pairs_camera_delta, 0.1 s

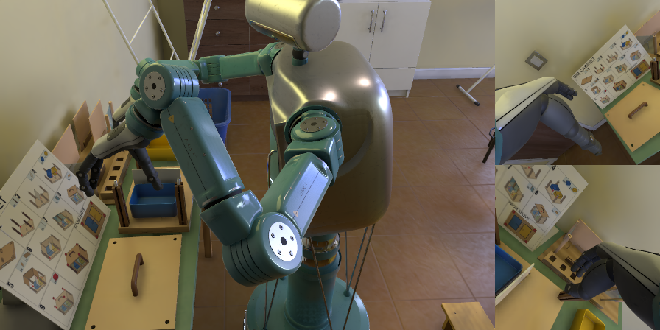R -359 -82 1303, 10 82 56, -99 11 2, 26, tips 15 27 125, 24 68 125, 6 67 125. L -221 36 752, 0 82 57, 100 -2 3, 96, tips 15 12 123, 21 -106 124, 4 -106 125. Base. Camera 1597, -1 -82 -57

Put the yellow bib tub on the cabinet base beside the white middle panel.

R: position x=-6 y=-39 z=+35 rotation rx=+0.4 ry=-0.2 rz=+1.2 grip=-1 thumb thumb_x=+0 thumb_y=+0 thumb_z=+0 index index_x=+0 index_y=+0 index_z=+1 middle middle_x=+0 middle_y=+0 middle_z=+0 | L: position x=+0 y=+0 z=+0 | base forward=+0 left=+0 turn_left=+0.0
